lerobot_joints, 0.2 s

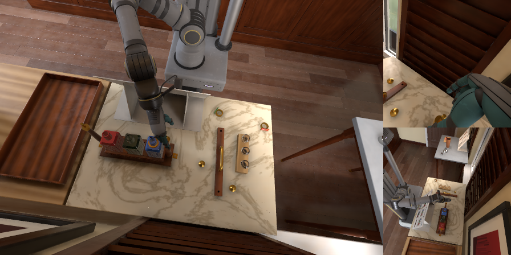R joints 82 54 96 107 129 -44 -152, 514 -8 272, -3 35 -94, 100 6 -1, 46, tips 13 -1 104, 13 80 106, 5 36 63. Torso joints 574. Base. Camera 705 44 802, -39 2 -92, -13 99 8
{"j1.pos": 82.0, "j2.pos": 54.2, "j3.pos": 96.4, "j4.pos": 107.3, "j5.pos": 128.9, "j6.pos": -43.9, "j7.pos": -152.1, "grip.pos": 57, "thumb_x.pos": 12.5, "thumb_y.pos": -0.7, "thumb_z.pos": 104.5, "index_x.pos": 12.9, "index_y.pos": 79.6, "index_z.pos": 105.5, "middle_x.pos": 4.7, "middle_y.pos": 36.4, "middle_z.pos": 62.8, "t1.pos": 573.7, "forward.pos": 0.0, "left.pos": 0.0, "turn_left.pos": 0.0}

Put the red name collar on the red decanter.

{"j1.pos": 75.5, "j2.pos": 47.4, "j3.pos": 99.5, "j4.pos": 108.4, "j5.pos": 130.7, "j6.pos": -41.9, "j7.pos": -141.8, "grip.pos": 58, "thumb_x.pos": 12.5, "thumb_y.pos": -0.6, "thumb_z.pos": 104.5, "index_x.pos": 12.1, "index_y.pos": 79.5, "index_z.pos": 105.4, "middle_x.pos": 4.7, "middle_y.pos": 36.4, "middle_z.pos": 62.7, "t1.pos": 574.2, "forward.pos": 0.0, "left.pos": 0.0, "turn_left.pos": 0.0}
